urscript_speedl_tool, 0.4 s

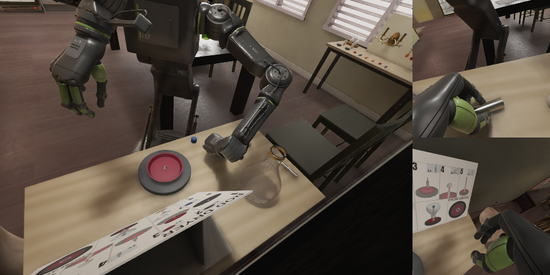R -212 288 345, -1 100 1, -42 0 -91, 19, tips 15 30 124, 24 64 125, 6 64 125, -10 40 66, -21 39 59. L 137 600 524, 31 91 28, 67 1 -75, 5, tips 15 -32 123, 16 -60 125, 7 -45 62, -10 -43 56, -22 -42 51. Base. Camera 1379, 10 71 70, 99 -13 0

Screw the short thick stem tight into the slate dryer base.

speedl(in_tool([0.000, 0.000, 0.000, 0.00, 0.00, 0.00]), a=5) # right
rq_move(202) # right
set_thumb([0.000, 0.000, 0.000]) # right
set_index([0.000, 0.000, 0.000]) # right
set_middle([0.000, 0.000, 0.000]) # right
set_ring([0.000, 0.000, 0.000]) # right
set_little([0.000, 0.000, 0.000]) # right
speedl(in_tool([0.016, -0.009, -0.118, -0.05, -0.23, -0.25]), a=5) # left
rq_move(255) # left
set_thumb([0.000, 0.000, 0.000]) # left
set_index([0.000, 0.000, 0.000]) # left
set_middle([0.000, 0.000, 0.000]) # left
set_ring([0.000, 0.000, 0.000]) # left
set_little([0.000, 0.000, 0.000]) # left
set_base([0.000, 0.000, 0.000])
